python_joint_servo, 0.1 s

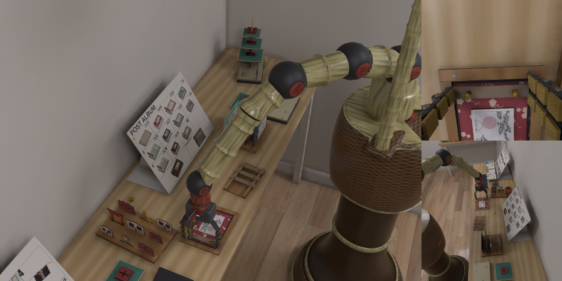R joints -63 70 9 63 1 38 139, 357 655 22, -1 0 -100, 97 24 -1, 103. Torso joints 412. Base. Camera -338 1459 1447, 46 -57 -67, -79 -62 -1
arm.servo_j([-1.106, 1.219, 0.151, 1.102, 0.009, 0.668, 2.427])
arm.gripper.move(0.103)
torso.move(0.412)
base.move(0.000, 0.000, 0.000)

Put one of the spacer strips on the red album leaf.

arm.servo_j([-1.105, 1.226, 0.153, 1.098, 0.009, 0.663, 2.427])
arm.gripper.move(0.090)
